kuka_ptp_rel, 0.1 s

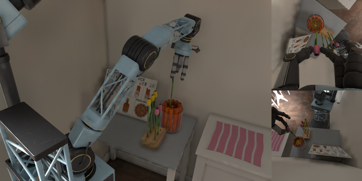R joints 18 35 29 60 -7 95 145, 791 5 1199, -14 15 -98, -74 -67 0, 18, tips 0 -22 176, 30 94 176, 0 19 178, -30 95 176. Torso joints 414. Base. Camera -316 -678 1806, 64 57 -51, 68 -74 2

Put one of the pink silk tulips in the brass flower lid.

PTP_REL {A1 0.07, A2 -0.06, A3 -0.11, A4 0.77, A5 0.07, A6 -0.71, A7 -0.06}
GRIP(2.9)
